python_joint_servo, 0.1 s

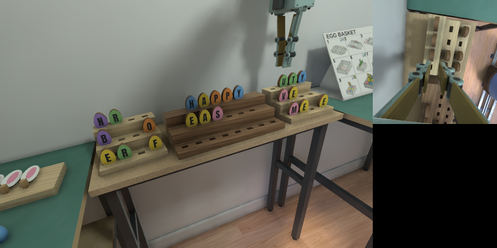R joints 20 54 64 1 63 69, 956 -338 1003, 0 1 -100, -100 0 0, 21. Torso joints 143. Base. Camera 370 234 1144, 86 -24 -44, -32 -94 -11
arm.servo_j([0.354, 0.939, 1.113, 0.012, 1.099, 1.209])
arm.gripper.move(0.021)
torso.move(0.143)
base.move(0.000, 0.000, 0.000)

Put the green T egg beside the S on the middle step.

arm.servo_j([0.388, 0.978, 1.040, 0.003, 1.121, 1.181])
